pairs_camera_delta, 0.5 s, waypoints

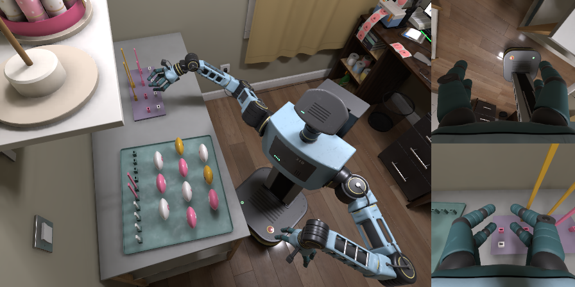R -305 -290 1276, -89 41 21, -27 -83 49, 23, tips 19 -20 131, 19 20 131, -19 20 131, -19 -20 131. L 290 382 969, -3 51 86, -70 -63 35, 112, tips 19 66 131, 19 -66 131, -19 -66 131, -19 66 131. Base. Camera 1157, 3 -52 -86

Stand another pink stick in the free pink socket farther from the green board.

R: position x=-10 y=+163 z=-87 rotation rx=+0.7 ry=+2.4 rz=-0.9 thumb thumb_x=+0 thumb_y=-1 thumb_z=+0 middle middle_x=+0 middle_y=+0 middle_z=+0 ring ring_x=+0 ring_y=+0 ring_z=+0 | L: position x=+0 y=+0 z=+0 rotation rx=-0.1 ry=+0.0 rz=+0.0
